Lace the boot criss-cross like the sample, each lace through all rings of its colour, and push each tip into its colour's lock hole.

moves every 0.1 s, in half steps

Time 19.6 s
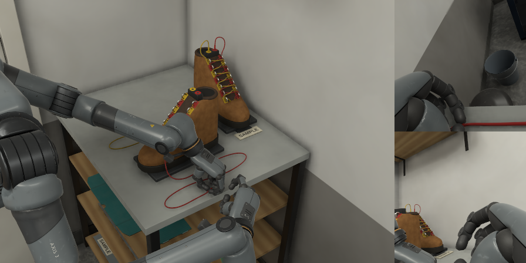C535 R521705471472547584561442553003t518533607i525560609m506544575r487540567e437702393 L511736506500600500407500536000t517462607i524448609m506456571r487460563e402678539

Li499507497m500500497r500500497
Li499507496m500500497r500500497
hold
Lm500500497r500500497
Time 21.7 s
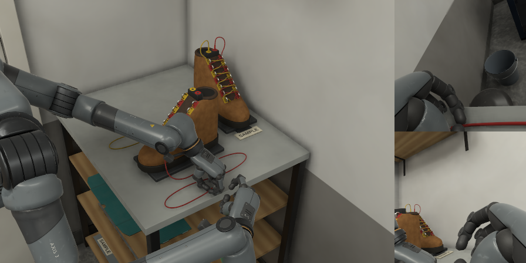C535 R521705471472547584561442553003t518533607i525560609m506544575r487540567e437702393 L511736506500600500407500536000t517462607i524448609m506455564r487458557e402678539

hold
hold
hold
hold
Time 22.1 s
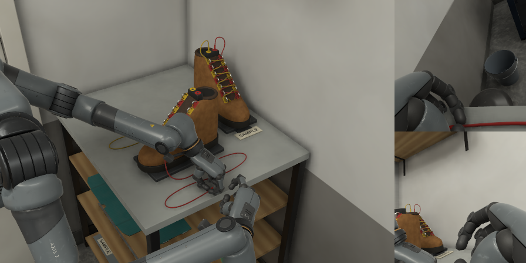C535 R521705471472547584561442553003t518533607i525560609m506544575r487540567e437702393 L511736506500600500407500536000t517462607i524448609m506455564r487458557e402678539

L498494500500502500500
L496484501502506501500
L494466501504518501500
L489450505509534502500
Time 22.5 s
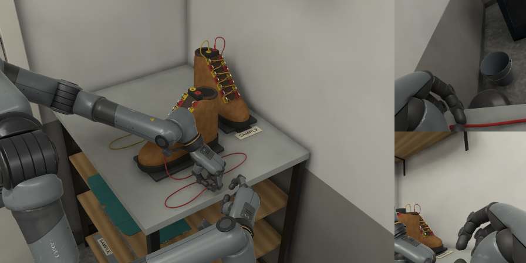C535 R521705471472547584561442553003t518533607i525560609m506544575r487540567e437702393 L509731506499600503411498545000t517462607i524448609m506455564r487458557e403676541

L481440507515548504500
L475434508518560506500
L467436510518564508500
R499500502 L460442514518566508500
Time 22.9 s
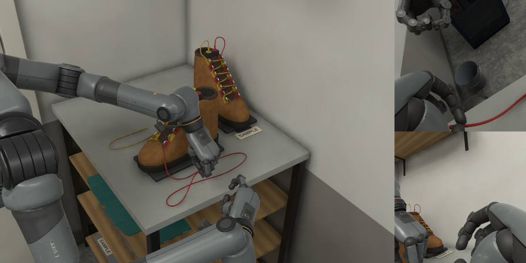C535 R521705471472547584561442553003t518533607i525560609m506544575r487540567e437702393 L504719508499599515434488574000t517462607i524448609m506455564r487458557e406666548

R492498516500500502500 L448452517518566508500
R484498537 L441462521518564508500
R471500567503502503500 L436474524518564508500
R457500593504502507500 L432482525518566508500
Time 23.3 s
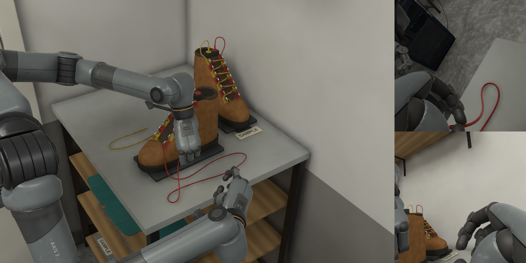C535 R517705482471545585563443552003t518533607i525560609m506544575r487540567e435703396 L491710513507595530484471594000t517462607i524448609m506455564r487458557e404660554

R445504604504500507500 L428490526520566507500
R437506606503498503500 L428496526520566507500
R431510603 L429498528518564508500
R425514599500500498500e481504507 L433500529516558508500
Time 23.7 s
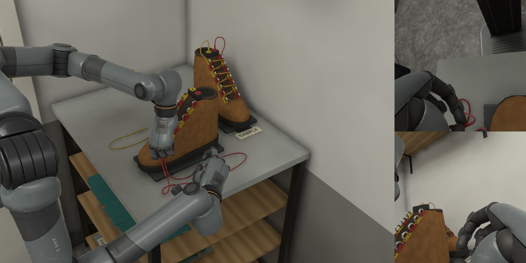C535 R504707503469543585564444552003t518533607i525560609m506544575r487540567e429706403 L477708519518591537525459588000t517462607i524448609m506455564r487458557e399656560

R419520592497500497500e485502496 L443504537514544507500
R419524582497500495500e490500492 L457504543509530504500
R435526563497502495500e491500498 L473506548505514503500
R455530542497502495500 L485508549
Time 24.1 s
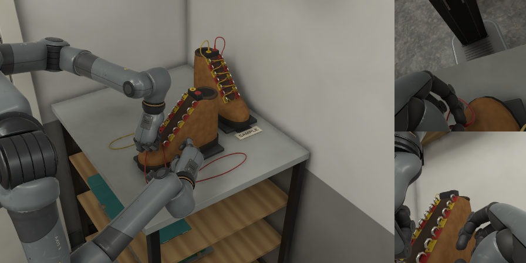C535 R486712522471546584562442553003t518533607i525560609m506544575r487540567e426706402 L468709529525589539547454576000t517462607i524448609m506455564r487458557e392654566

R475526523 L496506542
R492516508 L504500534
R500508500 L510498524
L512498516
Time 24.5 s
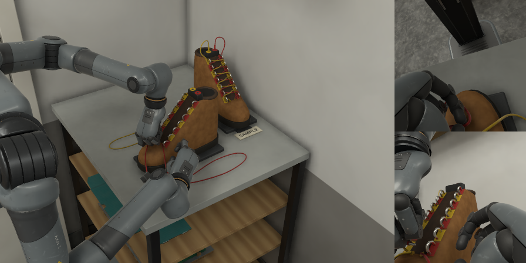C535 R484716524472547584562442553003t518533607i525560609m506544575r487540567e425707403 L469710536524589539547454576000t517462607i524448609m506455564r487458557e390654568

L508498508
hold
hold
L500500500
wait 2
L502500501
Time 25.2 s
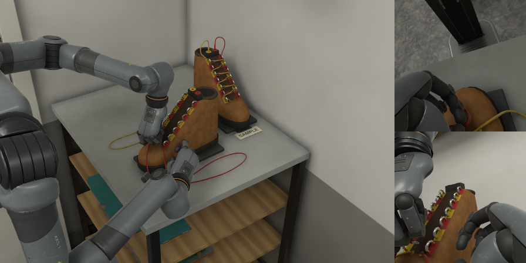C535 R484716523472547584562442553003t518533607i525560609m506544575r487540567e425707403 L469709537524589539547454576000t517462607i524448609m506455564r487458557e391653568

L505502503502500500500
L507502504
L508502506502498500500
L506504507502498500500
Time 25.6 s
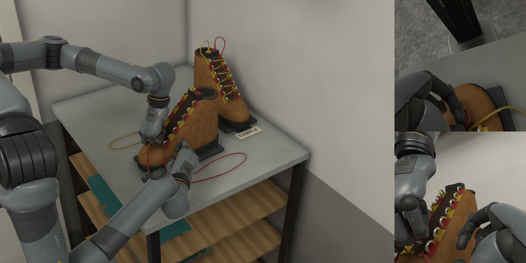C535 R484716523472547584562442553003t518533607i525560609m506544575r487540567e425707403 L471710538524588540546453576000t517462607i524448609m506455564r487458557e392653567

L505504505502498500500
R500502500 L507502504502498500500
L507502504504498499500
L505504505
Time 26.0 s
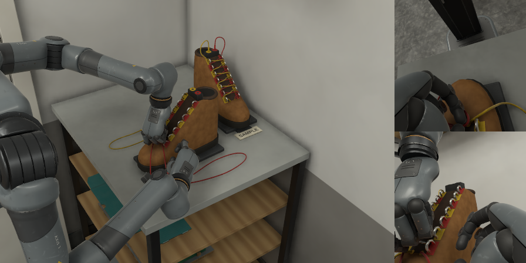C535 R484716523471547584562442553003t518533607i525560609m506544575r487540567e425707403 L472710539524588542545452575000t517462607i524448609m506455564r487458557e393653566

L505504505
L505502503
R500502500
L503500497
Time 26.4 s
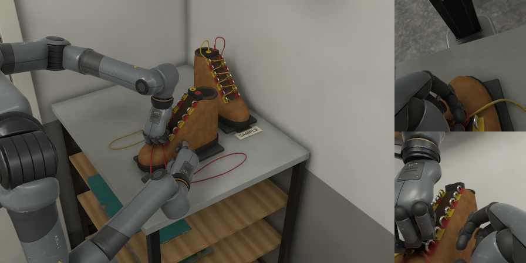C535 R484716523471547584562442553003t518533607i525560609m506544575r487540567e425707403 L473711540524587543544451575000t517462607i524448609m506455564r487458557e393653566

L504500493
L506502490
L506502490497500497500e499494502
L504502491494498491500e491500506
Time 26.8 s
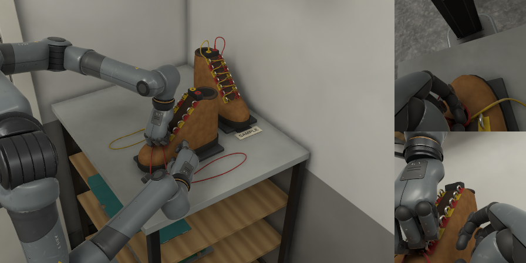C535 R484716523472547584562442553003t518533607i525560609m506544575r487540567e425707403 L474711538525587542544451576000t517462607i524448609m506455564r487458557e394653565

R500502500 L502502493493496487500
L502504493490496486500
L504504493490496486500
R500500500502502501500 L506502490492496485500
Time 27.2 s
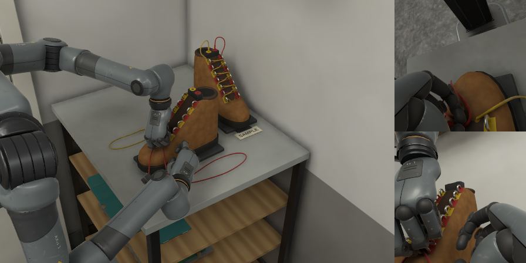C535 R484717523472547584562442553003t518533607i525560609m506544575r487540567e425707403 L476712536532587537537452580000t517462607i524448609m506455564r487458557e390655567

L504500491492496485500
R498500500500500500500 L502500493493496487500
hold
R500500500
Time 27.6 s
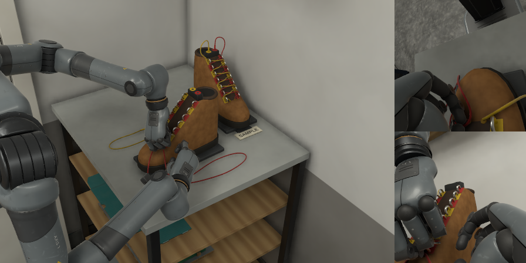C535 R484717524472546584562442552003t518533607i525560609m506544575r487540567e424707404 L476712535539586534531453583000t517462607i524448609m506455564r487458557e386657568

hold
hold
R486484528e516500500
R474472554e519502512 L500500500
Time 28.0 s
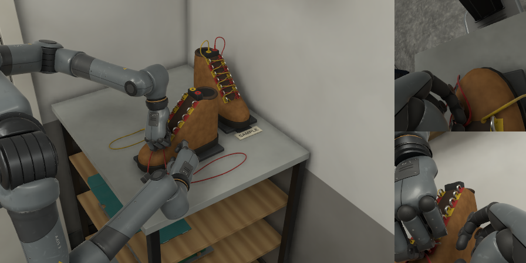C535 R483715526472546584562442553003t518533607i525560609m506544575r487540567e426707404 L477712535539586534531453583000t517462607i524448609m506455564r487458557e386657568

R477480543e507502519
R487494522e497502511
R492500508e500500502
R495502503e507498496
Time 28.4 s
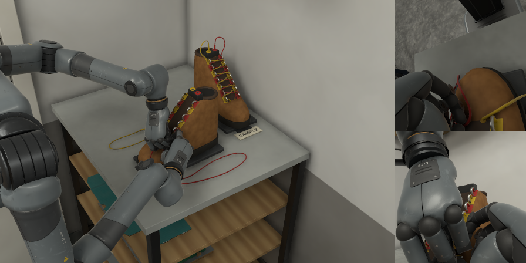C535 R480713532472546584562442553003t518533607i525560609m506544575r487540567e427707406 L477712535539586534531453583000t517462607i524448609m506455564r487458557e387657568

R499500502e507498496
Re502500500
hold
Rt500502500i500498500
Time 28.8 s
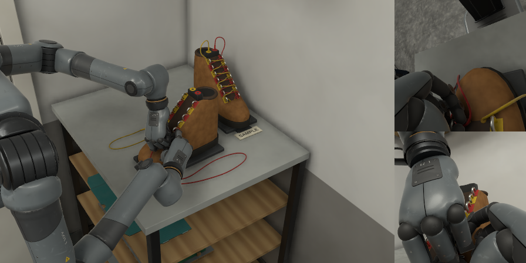C535 R480713533472546584562442553003t518533607i525560609m506544575r487540567e428707406 L477712535539586534531453583000t517462607i524448609m506455564r487458557e387657568

Rt500504500i500496500
Rt500504500i500495500
Rt500504500i500495500
Ri500495500
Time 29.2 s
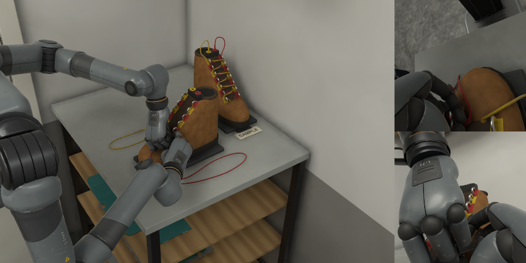C535 R480713532472546584562442553000t518537608i525555609m506544575r487540567e428707406 L477712535539586534531453583000t517462607i524448609m506455564r487458557e387657568

Rt500498500i500495500
Rt500500499i500500499
Rt501503498i500498498m500500498r500500498
Rt501507497i500497497m500500497r500500497
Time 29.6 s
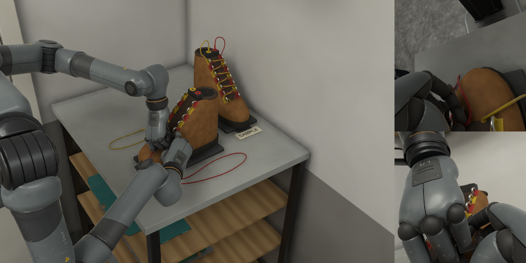C535 R479713532472546584562442553000t518537607i524553608m506544574r487540566e428707406 L477712535539586534531453583000t517462607i524448609m506455564r487458557e387657568

Ri500496497m500500497r500500497
Rt501506498i500495498m500500497r500500497
Rm500500497r500500497
Rm500500497r500500497
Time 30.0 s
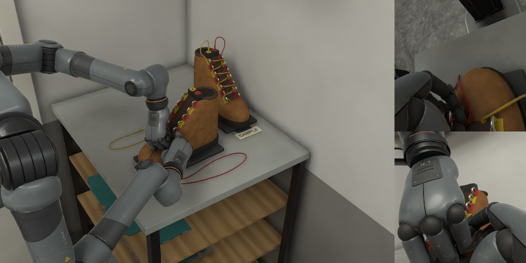C535 R480713532472546584562442552000t518539607i524553608m506544570r487540562e428707406 L477712535539586534531453583000t517462607i524448609m506455564r487458557e387657568

Rt501506498i500494497m500500497r500500497 Lr500499500
Rm500500497r500500497 Lt501496498i500504497m500501502r500500502
Lt501499500i500499499m500500506r500501505
Rm500500497r500501498 Lt500502501i500495500m500502508r500502509
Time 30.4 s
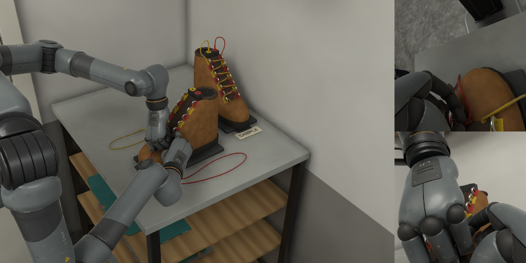C535 R480713532472546584562442552000t517539607i524553609m506544566r487540558e428707406 L477712535539586534531453583000t517462607i525447609m506456568r487459560e387657568

Lt500503501m500501508r500502507
Li500496500r500501505
Rm500501498r500501499 Lt500501500i500497500m500499503
L498498499
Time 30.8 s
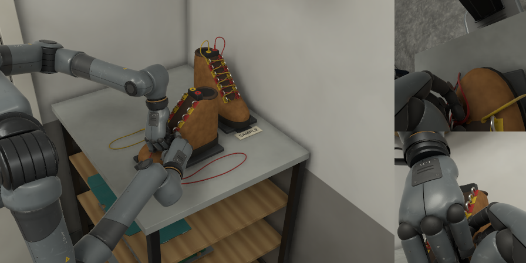C535 R480713532472546584562442553000t517539607i524552608m506545564r487542557e428707406 L477712535539586534531453583000t517465608i525442609m506456574r487460567e387657568

Re507498494 L496496499i500500501
R498500500e534492477 L496496501i500501500
Re561482463
R500500500499500502500e567476461 L500500498
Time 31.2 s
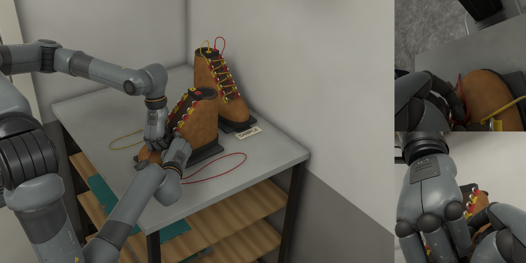C535 R479713533472546584562442553000t517539607i524552608m506545563r487542557e435705401 L476712535539586534531453583000t517464608i525442609m506456575r487460567e386657569

Re560476469
Re548478478 Li500501500
Re535482485
hold
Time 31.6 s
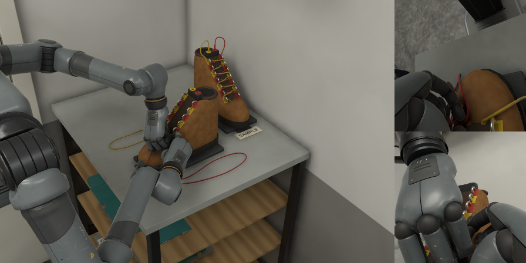C535 R479713532472546584563443553000t517539607i524552608m506545563r487542557e445700396 L476712535539586534531453583000t517464608i525442609m506456575r487460567e386657569

Re517492494
hold
R500500500
hold
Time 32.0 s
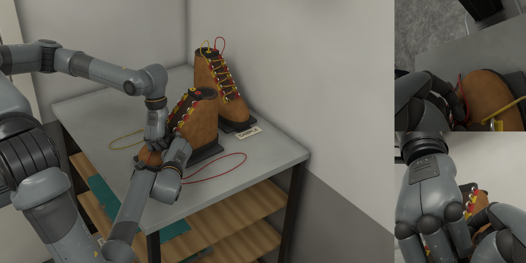C535 R480713532472546584562442553000t517539607i524552608m506545563r487542557e448699396 L476712535539586534531453583000t517464608i525443609m506456575r487460567e386657569

hold
hold
hold
hold
Re496504507 Li500500499
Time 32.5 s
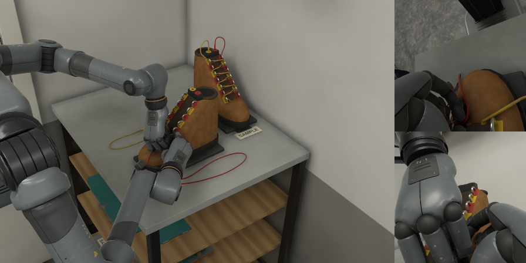C535 R480713532472546584563443553000t517539607i524552608m506545563r487542557e448699396 L476712535539586534531453583000t517464608i525443609m506456575r487460567e386657569

Re492508510
Re491508513
Rt502506497i499494496r500501500e489510515
Re482512519
Re475516523 Li500501500
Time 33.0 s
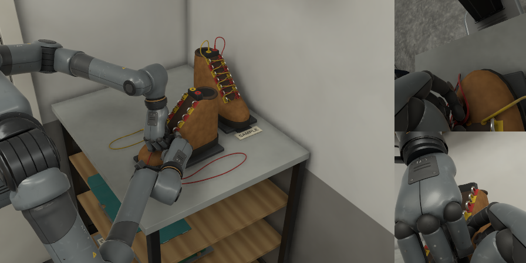C535 R480713532472546584563443553000t517539607i524552608m506545563r486543557e447700396 L476712535539586534531453583000t517464608i525442609m506456575r487460567e386657569

Re469518524 L498498500t500503500i500498500
R501500498500502500500e469518524 L489492505i500497500
R501500498494506501500e474516519 L476488510496498499500
R495496497482514502500e510496498 L466486523484494494500
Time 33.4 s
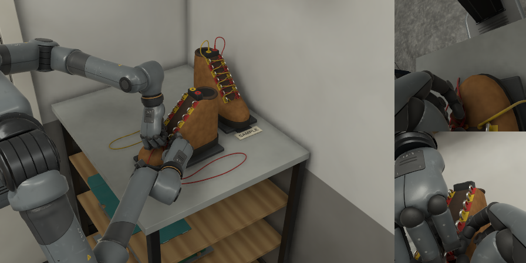C535 R481713532474549583565445553000t517539607i524552608m506545563r486543557e443702397 L472710536539586532529455584003t517467608i525440609m506456575r487460567e383657570

R495494497470526503500e542478488 L463486534472488488500
R480492503456536507500 L463488544456482482500
R472492505445550509500t502502500i500497499m500500501 L463490550443478477500
R486488501442564508500m500499503r500499502 L462492557436474474500
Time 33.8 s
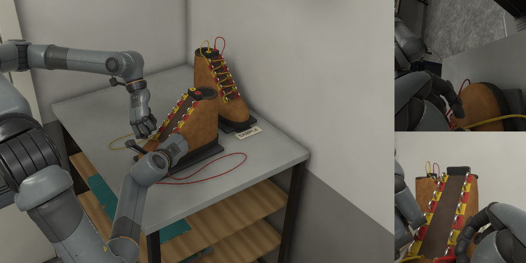C535 R480713531490572569580464549000t517540607i524551609m506545563r486543557e454696396 L464707545550586507512485598003t517467608i525439609m506456575r487460567e362659575

R500492502448558506500m500499504r500499503 L463496560436474474500
R497498503447544509500i500497498r500499503 L465498558439474476500
R496500499447542509500 L469496549443476477500
R496502501447542511500 L478496536456482482500
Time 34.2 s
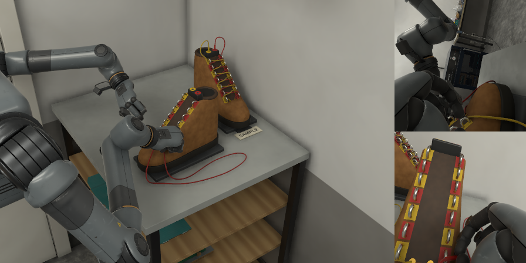C535 R481713529506592539595483526000t517540607i524552609m506544567r487542560e461696413 L457705556566573483494528596003t517467608i525439609m506456575r487460567e343666571

R495500503449540510500 L485500524470488489500
R495500503457532508500t501503499 L493502512
R497500503466524506500t502504498i500495496r500500499 L499502502496500499500
R498500500481514505500
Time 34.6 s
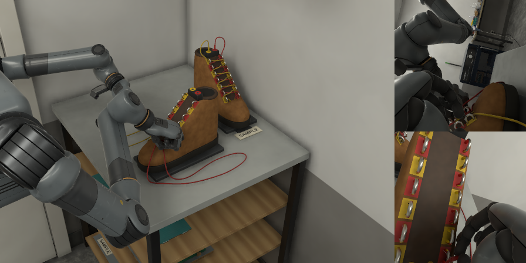C535 R480713529507599511600493506000t516541606i524552609m506544567r487542560e459696434 L456705558569569478492537592003t517467608i525439609m506456575r487460567e339670569

R498502500490506502500t503505498i500494496m500500498r500500498 L502500500500500500500
hold
hold
Ri499493496m500501498r500501498
